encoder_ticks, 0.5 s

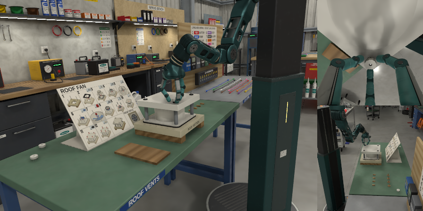R joints -103 28 83 -33 -88 -128, 29 483 990, 0 -1 -100, -70 -71 1, 36, tips 0 -26 152, 23 13 152, -23 13 152. Torso joints 812. Base. Camera -839 1012 1233, 86 -44 -26, -47 -88 -6
875,2364,2992,1674,1050,591,36,0,-26,152,23,13,152,-23,13,152,812,0,0,2048

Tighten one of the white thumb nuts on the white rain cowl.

934,2307,3087,1946,1191,146,24,0,-22,152,15,9,152,-19,11,152,812,0,0,2048
